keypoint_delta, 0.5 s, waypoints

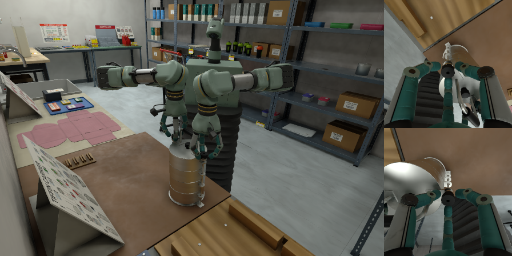R -52 412 789, 0 100 0, -15 0 99, 33, tips 0 -24 146, 22 12 147, -21 13 147. L 57 412 661, 0 100 0, -78 0 -62, 33, tips 0 24 147, 21 -13 147, -22 -12 147. Base. Camera 1499, 2 43 90, 100 -4 0

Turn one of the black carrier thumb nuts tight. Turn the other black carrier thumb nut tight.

R499499500501500510501501490t500504500i495498500m505497500 L499501500510499505491499494t500496500i493505500m504501500 B500499500
